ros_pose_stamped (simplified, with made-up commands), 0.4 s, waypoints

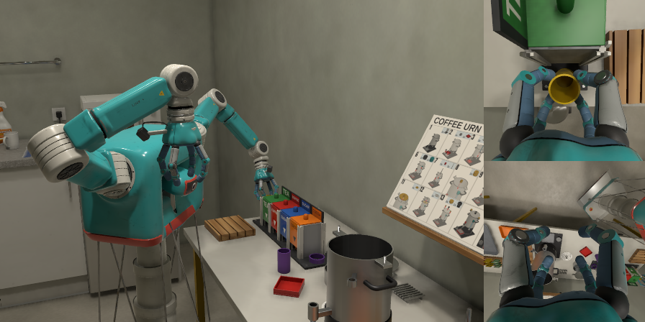R 312 -393 478, 0 0 -100, 0 100 0, 60, tips 0 -37 123, 36 0 123, 0 36 123, -36 0 123. L 246 593 107, 29 -38 -88, -19 -92 33, 40, tips 0 27 123, 27 0 122, 0 -27 123, -27 0 123. Base. Camera 770 -1399 784, -30 92 -24, 95 30 -2
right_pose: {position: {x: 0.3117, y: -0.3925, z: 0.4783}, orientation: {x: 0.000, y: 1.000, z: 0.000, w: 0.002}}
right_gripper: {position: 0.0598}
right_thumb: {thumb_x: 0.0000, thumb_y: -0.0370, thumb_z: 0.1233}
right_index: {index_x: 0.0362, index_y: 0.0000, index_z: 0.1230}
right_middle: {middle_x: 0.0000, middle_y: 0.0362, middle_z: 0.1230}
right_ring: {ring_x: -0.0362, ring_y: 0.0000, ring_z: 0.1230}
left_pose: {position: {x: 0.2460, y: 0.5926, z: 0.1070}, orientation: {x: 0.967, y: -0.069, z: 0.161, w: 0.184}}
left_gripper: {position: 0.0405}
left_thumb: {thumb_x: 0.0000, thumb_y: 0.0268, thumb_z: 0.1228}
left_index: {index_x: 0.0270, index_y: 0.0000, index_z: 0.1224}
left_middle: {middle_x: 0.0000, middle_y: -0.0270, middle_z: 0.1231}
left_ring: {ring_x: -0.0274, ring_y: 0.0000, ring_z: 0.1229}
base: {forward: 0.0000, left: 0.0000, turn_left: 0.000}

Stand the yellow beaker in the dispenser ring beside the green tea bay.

right_pose: {position: {x: 0.3117, y: -0.3926, z: 0.4783}, orientation: {x: 0.000, y: 1.000, z: 0.000, w: 0.002}}
right_gripper: {position: 0.0595}
right_thumb: {thumb_x: 0.0000, thumb_y: -0.0367, thumb_z: 0.1236}
right_index: {index_x: 0.0365, index_y: 0.0000, index_z: 0.1231}
right_middle: {middle_x: 0.0000, middle_y: 0.0365, middle_z: 0.1231}
right_ring: {ring_x: -0.0365, ring_y: 0.0000, ring_z: 0.1231}
left_pose: {position: {x: 0.2464, y: 0.5912, z: 0.0938}, orientation: {x: 0.967, y: -0.066, z: 0.164, w: 0.183}}
left_gripper: {position: 0.0258}
left_thumb: {thumb_x: 0.0000, thumb_y: 0.0172, thumb_z: 0.1194}
left_index: {index_x: 0.0150, index_y: -0.0010, index_z: 0.1183}
left_middle: {middle_x: -0.0010, middle_y: -0.0121, middle_z: 0.1180}
left_ring: {ring_x: -0.0134, ring_y: -0.0010, ring_z: 0.1179}
